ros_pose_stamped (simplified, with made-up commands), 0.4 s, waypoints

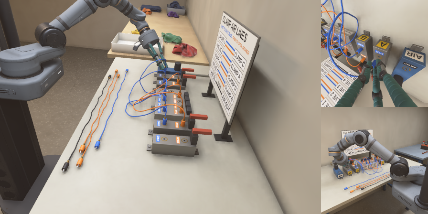R 638 292 916, 55 -44 -71, -56 44 -70, 17. Base. Camera 602 -795 1362, 3 84 -54, 100 2 10
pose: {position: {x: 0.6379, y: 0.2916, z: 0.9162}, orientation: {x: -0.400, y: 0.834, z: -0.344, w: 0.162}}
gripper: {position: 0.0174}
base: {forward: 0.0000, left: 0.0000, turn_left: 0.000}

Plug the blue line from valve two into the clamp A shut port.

pose: {position: {x: 0.6379, y: 0.2915, z: 0.9030}, orientation: {x: -0.402, y: 0.833, z: -0.347, w: 0.157}}
gripper: {position: 0.0001}
base: {forward: 0.0000, left: -0.0001, turn_left: 0.000}
